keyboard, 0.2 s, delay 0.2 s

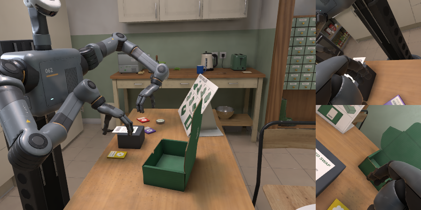R -186 396 901, 4 100 -5, 100 -4 -6, 96, tips 17 -11 123, 29 103 125, 6 105 125, -18 104 121. L -75 385 1187, 0 100 0, 79 0 62, 75, tips 17 -1 123, 28 -93 125, 6 -93 125, -17 -93 121. Base. Camera 522, -1 30 95, 100 3 0

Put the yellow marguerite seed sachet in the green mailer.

R> a1 L> x1
